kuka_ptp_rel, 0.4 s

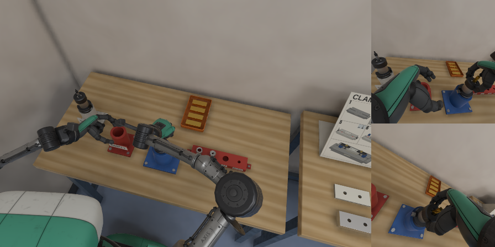R joints 128 32 -116 111 73 -71 95, 519 -68 195, 0 2 -100, 98 -21 0, 43, tips 12 16 124, 24 74 125, 6 75 125, -11 43 56, -22 42 51. L joints 45 65 -35 134 54 -57 88, 481 104 224, 14 -70 -70, -98 -20 0, 62, tips 15 -9 124, 24 -85 125, 6 -85 125, -10 -40 66, -21 -40 60. Torso joints 235. Base. Camera 94 -269 1046, 51 12 -85, 25 -97 1

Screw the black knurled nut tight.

R: PTP_REL {A1 -2.10, A2 -15.62, A3 -0.52, A4 -18.39, A5 17.58, A6 -21.90, A7 34.42}
R: GRIP(28.6)
R: SET_thumb({thumb_x 1.6, thumb_y 0.5, thumb_z 0.8})
L: PTP_REL {A1 0.29, A2 -0.17, A3 0.02, A4 0.00, A5 0.09, A6 -0.31, A7 0.00}
L: GRIP(61.7)
SET_torso({t1 -1.1})
